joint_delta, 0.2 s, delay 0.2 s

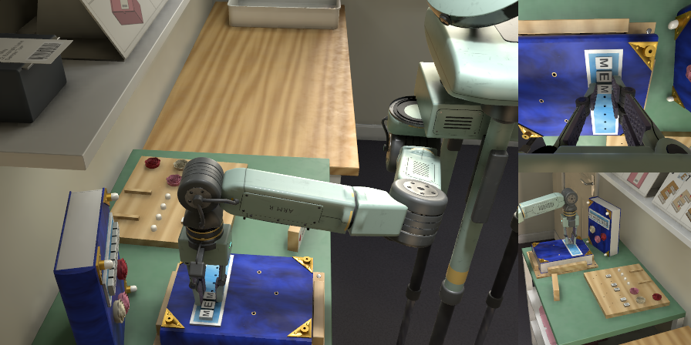R joints -86 104 81 81 77 100 -86, 635 397 99, 0 1 -100, 100 -2 0, 23. Torso joints 607. Base. Camera 473 1080 867, 8 -81 -58, -100 -10 -1

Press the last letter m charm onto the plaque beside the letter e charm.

R500491508505507491499477 B500500500
